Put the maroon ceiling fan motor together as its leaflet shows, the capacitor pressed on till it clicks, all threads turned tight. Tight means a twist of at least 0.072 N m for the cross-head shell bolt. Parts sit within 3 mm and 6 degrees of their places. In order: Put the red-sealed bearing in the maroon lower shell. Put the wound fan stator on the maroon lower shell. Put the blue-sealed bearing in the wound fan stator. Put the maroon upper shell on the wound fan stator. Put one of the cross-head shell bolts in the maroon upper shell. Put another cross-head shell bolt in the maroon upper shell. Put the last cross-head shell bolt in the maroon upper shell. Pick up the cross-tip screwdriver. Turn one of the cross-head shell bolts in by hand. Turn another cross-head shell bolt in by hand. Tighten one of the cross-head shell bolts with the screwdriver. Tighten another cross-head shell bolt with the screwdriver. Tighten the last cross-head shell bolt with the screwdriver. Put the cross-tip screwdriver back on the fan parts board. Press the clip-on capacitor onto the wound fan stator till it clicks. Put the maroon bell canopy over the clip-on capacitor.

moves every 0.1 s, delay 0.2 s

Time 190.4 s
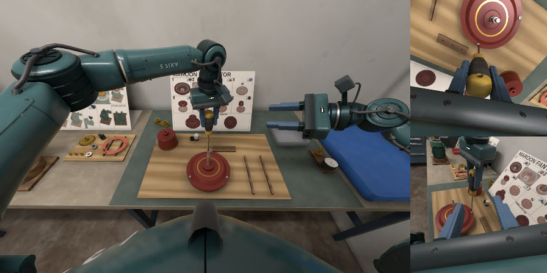C545 R546560329412528539530469590050e631557244 L504581342499600499410498457033e438524306 E500545

L501500500501445500500e502492499
L501500500501445500500
L500499500500445500500
L500500500500445500500
L500500500500445500500
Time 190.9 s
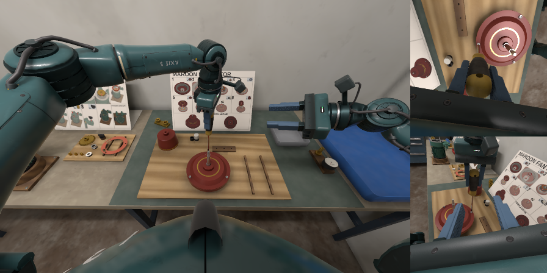C545 R546560329412528539530469590050e631557244 L504581342499600499491499400033e438521306 E500545

L500499500500445500500
L500499500500445500500
L500500500500445500500
L500500501500445500500
L500499500500445500500e502491498
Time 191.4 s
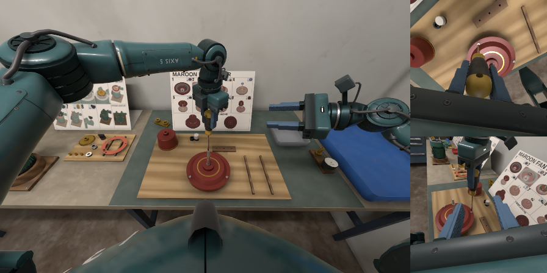C545 R546560329412528539530469590050e631557244 L504581342499600499581500442033e439519305 E500545

L500500500500444501500
L500500500500445501500
L500500501500445500500
L500499500500445500500
L500500500500445500500
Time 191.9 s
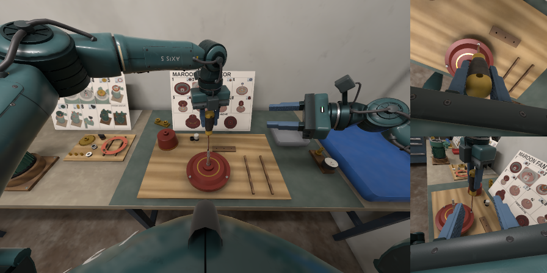C545 R546560329412528539530469590050e631557244 L504581342499600499592501540033e440515304 E500545

L500500500500447500500
L499505500500460500500
L499509500500475500500
L500507500500488500500
L500503500500496501500
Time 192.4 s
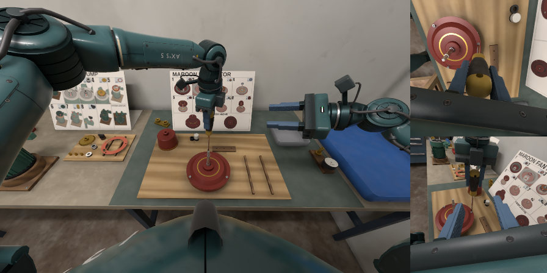C545 R546560329412528539530469590050e631557244 L503582342499600499527501596033e441513304 E500545

hold
hold
L499503500500523500500
L499503500500545500500
L500503500500554500500e498506502
